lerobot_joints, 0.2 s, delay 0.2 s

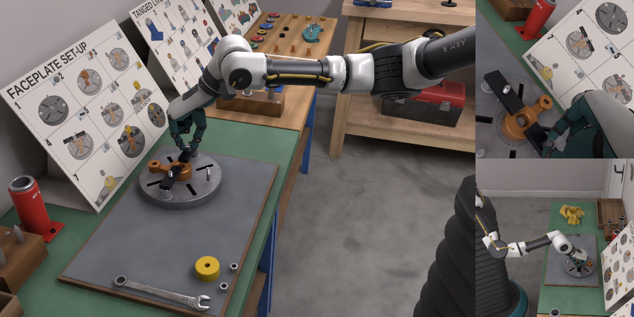R joints 9 52 86 49 -59 4, 475 -547 90, 0 0 -100, 99 -11 0, 0, tips 14 36 124, 16 59 126, 6 44 69, -10 40 61, -21 39 55. Torso joints 428. Base. Camera 520 268 633, -15 -80 -58, -98 19 0
{"j1.pos": 8.8, "j2.pos": 51.9, "j3.pos": 85.7, "j4.pos": 49.1, "j5.pos": -59.0, "j6.pos": 3.6, "grip.pos": 0, "thumb_x.pos": 14.3, "thumb_y.pos": 36.1, "thumb_z.pos": 123.6, "index_x.pos": 15.6, "index_y.pos": 58.9, "index_z.pos": 126.3, "middle_x.pos": 6.2, "middle_y.pos": 44.1, "middle_z.pos": 69.3, "ring_x.pos": -9.6, "ring_y.pos": 39.8, "ring_z.pos": 60.6, "little_x.pos": -20.8, "little_y.pos": 39.3, "little_z.pos": 54.9, "t1.pos": 427.7, "forward.pos": 0.0, "left.pos": 0.0, "turn_left.pos": 0.0}

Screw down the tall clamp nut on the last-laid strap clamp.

{"j1.pos": 14.4, "j2.pos": 37.5, "j3.pos": 86.1, "j4.pos": 8.4, "j5.pos": -77.0, "j6.pos": 50.6, "grip.pos": 0, "thumb_x.pos": 16.3, "thumb_y.pos": 48.1, "thumb_z.pos": 119.4, "index_x.pos": 18.5, "index_y.pos": 41.4, "index_z.pos": 120.1, "middle_x.pos": 6.2, "middle_y.pos": 44.1, "middle_z.pos": 65.5, "ring_x.pos": -9.6, "ring_y.pos": 40.7, "ring_z.pos": 56.8, "little_x.pos": -21.0, "little_y.pos": 40.2, "little_z.pos": 52.2, "t1.pos": 427.7, "forward.pos": -0.1, "left.pos": -0.1, "turn_left.pos": 0.0}
